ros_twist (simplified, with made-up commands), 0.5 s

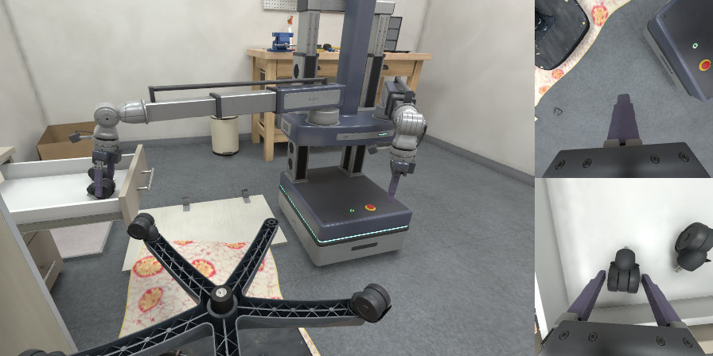R 223 -1012 523, -2 -24 -97, -98 21 -3, 67. L 500 -142 517, 0 0 -100, -83 56 0, 0. Camera 1096 -730 956, -85 26 -45, 28 96 2

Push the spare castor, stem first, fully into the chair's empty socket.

right_twist: {linear: {x: 0.000, y: 0.002, z: 0.051}, angular: {x: 0.00, y: 0.00, z: 0.00}}
right_gripper: {position: 0.067}
left_twist: {linear: {x: 0.000, y: 0.000, z: 0.052}, angular: {x: 0.00, y: 0.00, z: 0.00}}
left_gripper: {position: 0.000}
